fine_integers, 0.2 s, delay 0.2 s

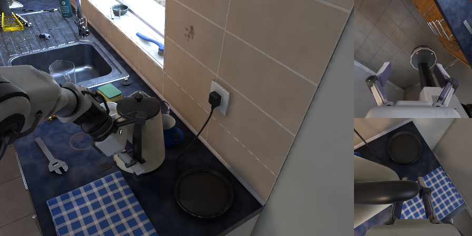R 526 -506 180, 9 -56 -83, -96 -27 7, 23. L 564 246 339, 0 0 -100, 0 -100 0, 96. Camera 59 -675 764, 75 13 -65, 21 -98 6
52614,-50568,18042,21390,-15875,5948,2271,56439,24604,33885,-31402,-2,51,9600

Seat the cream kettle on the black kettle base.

49143,-56794,18358,18154,-18893,5252,0,56326,24691,33911,-31406,-3,17,9600
